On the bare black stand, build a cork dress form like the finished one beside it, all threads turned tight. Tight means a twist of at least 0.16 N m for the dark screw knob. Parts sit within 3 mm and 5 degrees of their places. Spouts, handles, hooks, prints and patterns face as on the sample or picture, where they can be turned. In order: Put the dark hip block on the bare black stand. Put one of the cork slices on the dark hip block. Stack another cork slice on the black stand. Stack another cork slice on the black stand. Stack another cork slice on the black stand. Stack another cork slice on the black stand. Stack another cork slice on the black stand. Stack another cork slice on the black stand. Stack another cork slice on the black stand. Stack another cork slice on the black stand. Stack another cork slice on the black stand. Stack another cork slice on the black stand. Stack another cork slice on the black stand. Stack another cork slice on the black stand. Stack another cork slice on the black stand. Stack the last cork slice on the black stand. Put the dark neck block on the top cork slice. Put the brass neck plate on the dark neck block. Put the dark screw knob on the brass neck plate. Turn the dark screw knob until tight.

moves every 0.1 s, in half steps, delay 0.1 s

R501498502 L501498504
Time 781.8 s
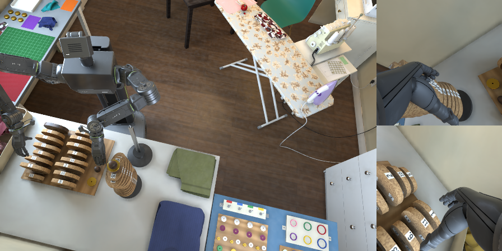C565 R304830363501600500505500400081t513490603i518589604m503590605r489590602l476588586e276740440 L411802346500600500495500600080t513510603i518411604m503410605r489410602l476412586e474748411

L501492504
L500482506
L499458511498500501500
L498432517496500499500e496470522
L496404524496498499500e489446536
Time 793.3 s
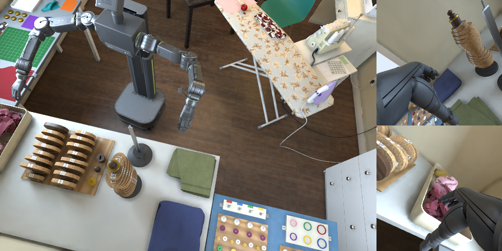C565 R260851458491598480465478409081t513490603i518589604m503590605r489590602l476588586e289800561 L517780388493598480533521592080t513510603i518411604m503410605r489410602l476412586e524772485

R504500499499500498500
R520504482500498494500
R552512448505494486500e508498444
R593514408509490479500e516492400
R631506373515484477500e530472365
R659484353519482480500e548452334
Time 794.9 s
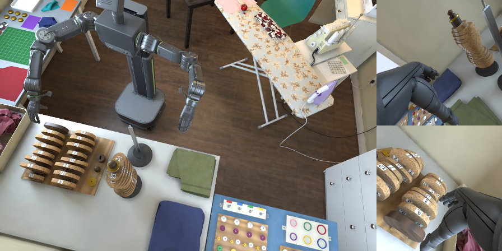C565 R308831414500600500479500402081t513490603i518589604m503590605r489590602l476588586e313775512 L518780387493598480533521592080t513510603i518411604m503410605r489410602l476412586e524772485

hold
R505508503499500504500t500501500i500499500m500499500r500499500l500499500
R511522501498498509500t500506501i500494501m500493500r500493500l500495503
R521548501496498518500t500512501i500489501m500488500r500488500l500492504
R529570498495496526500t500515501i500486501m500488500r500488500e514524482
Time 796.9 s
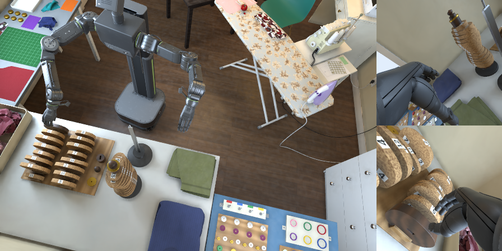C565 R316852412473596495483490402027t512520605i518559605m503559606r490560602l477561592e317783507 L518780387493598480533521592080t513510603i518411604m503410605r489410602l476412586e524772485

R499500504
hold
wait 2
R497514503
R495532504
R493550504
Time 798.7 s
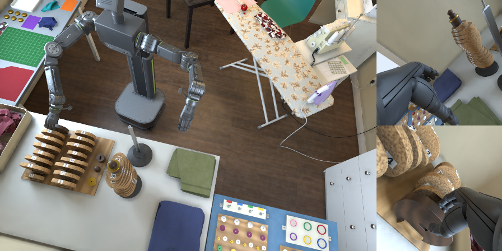C565 R314866413473596495483490402026t513520604i518559605m503558606r490559602l477561592e319793506 L518780387493598480533521592080t513510603i518411604m503410605r489410602l476412586e524772485

Rt500504500i500495500m500494500r500495500l500495500
Rt500499500i500497500m500500499r500494500l500495500
Rt501511497i500495499m500497498r500498499l500495500
Rt502524492i500491497m500494498r500497499
Rt504531487i499487495m500492497r500496499
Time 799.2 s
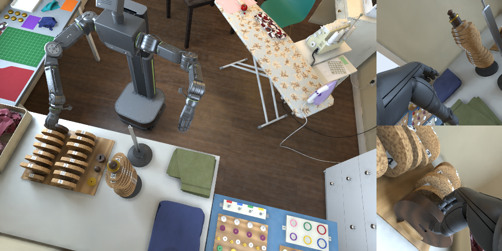C565 R314866413473596494483489402019t513522605i518553605m503554605r489553603l477552592e319792506 L518780387493598480533521592080t513510603i518411604m503410605r489410602l476412586e524772485

Rm501491497r501496499
Ri499485494m501489496r501494498l500498500
Rt503528488
hold
Rr500495498
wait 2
R499494504
R499486504
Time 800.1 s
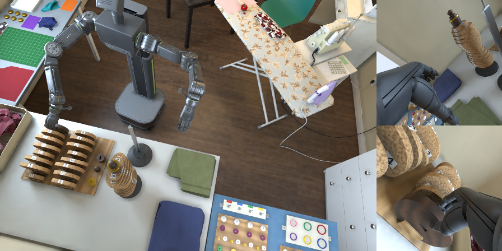C565 R314866413473596495483490402016t513525604i517553605m504553606r489554602l477549592e319792506 L518780387493598480533521592080t513510603i518411604m503410605r489410602l476412586e524772485

R499472504
R501458504501498502500e498470501
R507446504502494506500
R514436506503490512500
R523434508505482519500
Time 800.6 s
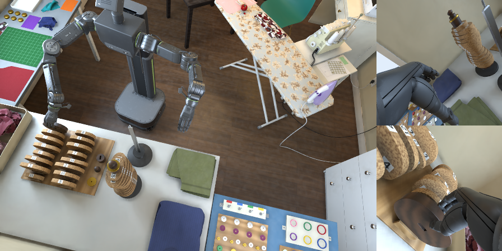C565 R315858413471595495486490402016t514525604i517554605m504553606r489553602l477549592e318787507 L518780387493598480533521592080t513510603i518411604m503410605r489410602l476412586e524772485

R530432511507476527500e495464505
R537434513511470532500
R541436514511466534500t500529488r501498499
R541436514512464536500
R544436515512464536500
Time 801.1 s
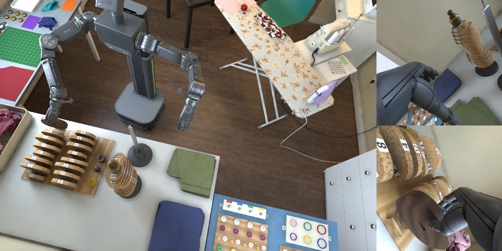C565 R321845415452588493507496400016t515525605i517554605m504553606r490552602l477549592e317778508 L518780387493598480533521592080t513510603i518411604m503410605r489410602l476412586e524772485

R542436516512464536500
R542438516512464536500
R542438516512464536500t499529487e511462501
R542438516512464536500e511466501
R542438516512464536500
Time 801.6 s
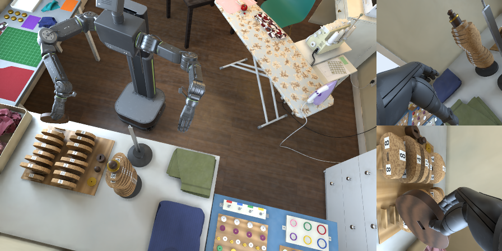C565 R328834417436575486529507405016t514525604i517554605m504553606r490552602l477549592e319770508 L518780387493598480533521592080t513510603i518411604m503410605r489410602l476412586e524772485

R542438516512464536500
R542440518512464536500
R542440518512466536500t498528487m500490495r500498500
R544440517510466537500
R546442516510466537500
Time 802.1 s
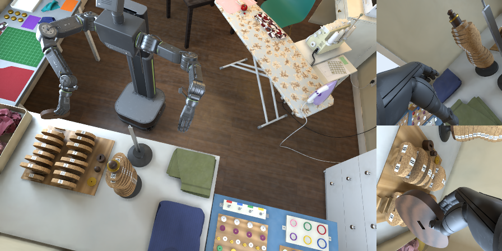C565 R336822419424559474548525416016t514525604i517554605m503553606r490553602l477549592e321762510 L518780387493598480533521592080t513510603i518411604m503410605r489410602l476412586e524772485

R548444516512464536500
R546446518512464536500t499528488m501489495r500496499e532452504
R546444518512464536500
R546444518510464537500
R546444518510464537500
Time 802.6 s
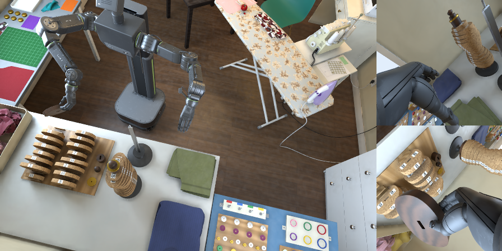C565 R346810421419542458558544432016t513525604i517554605m503553606r490553602l477549592e326753511 L518780387493598480533521592080t513510603i518411604m503410605r489410602l476412586e524772485

R546444516510464537500e516476506
R546444516512466536500e514480506
R544444517512466536500
R544444517512466538500
R546444518511464539500e512482507
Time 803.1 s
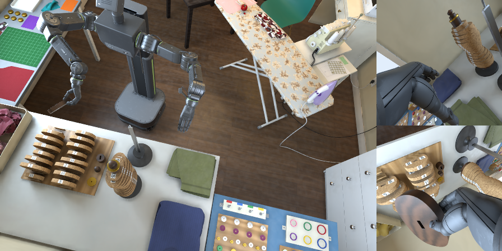C565 R355799423423526441559564451016t513525604i517554605m504553606r489553602l477549592e330746513 L518780387493598480533521592080t513510603i518411604m503410605r489410602l476412586e524772485

R546444518510464537500e510484506
R545444519510464537500
R542444518510464537500
R545444519510464537500
R545444519512464536500
